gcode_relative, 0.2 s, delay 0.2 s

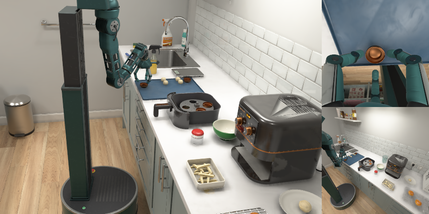R 291 257 58, 0 -1 -100, -37 -93 1, 62, tips 0 -39 152, 34 20 153, -35 20 153. Base. Camera 255 -1823 878, 7 90 -44, 100 -5 5

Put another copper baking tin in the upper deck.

G91 G1 X-0.4 Y0.1 Z-0.9 A0.0 B0.0 C0.0 S61.7
